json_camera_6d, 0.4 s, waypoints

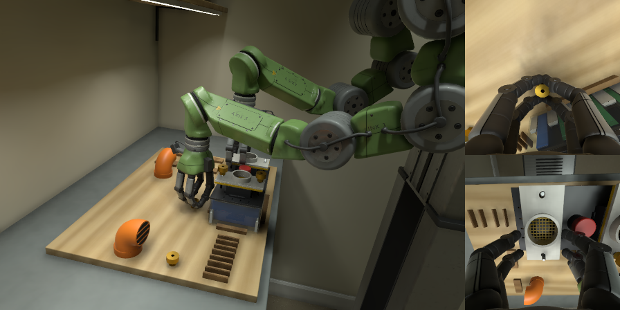R 17 7 874, -8 92 39, -19 37 -91, 63, tips 18 -42 147, 18 37 146, -18 42 146, -18 -42 147. L -101 119 816, -10 92 38, 65 -23 72, 0, tips 19 5 147, 18 -6 147, -18 -5 146, -18 6 146. Base. Camera 473, 10 -92 -39
{"right": {"position": [0.017, 0.007, 0.874], "rotation": [0.978, 0.151, -0.144, -0.191, 0.368, -0.910], "gripper": 0.063, "thumb": [0.018, -0.042, 0.147], "index": [0.018, 0.037, 0.146], "middle": [-0.018, 0.042, 0.146], "ring": [-0.018, -0.042, 0.147]}, "left": {"position": [-0.101, 0.119, 0.816], "rotation": [-0.751, -0.322, 0.577, 0.654, -0.232, 0.720], "gripper": 0.000, "thumb": [0.019, 0.005, 0.147], "index": [0.018, -0.006, 0.147], "middle": [-0.018, -0.005, 0.146], "ring": [-0.018, 0.006, 0.146]}, "base": [0.000, 0.000, 0.000]}

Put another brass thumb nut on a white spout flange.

{"right": {"position": [0.019, -0.011, 0.866], "rotation": [0.978, 0.151, -0.147, -0.194, 0.372, -0.908], "gripper": 0.079, "thumb": [0.018, -0.043, 0.147], "index": [0.018, 0.053, 0.146], "middle": [-0.018, 0.042, 0.146], "ring": [-0.018, -0.042, 0.147]}, "left": {"position": [-0.102, 0.119, 0.816], "rotation": [-0.751, -0.322, 0.577, 0.654, -0.234, 0.720], "gripper": 0.000, "thumb": [0.019, -0.008, 0.141], "index": [0.018, 0.012, 0.137], "middle": [-0.018, 0.011, 0.138], "ring": [-0.018, -0.011, 0.138]}, "base": [0.000, 0.000, 0.000]}
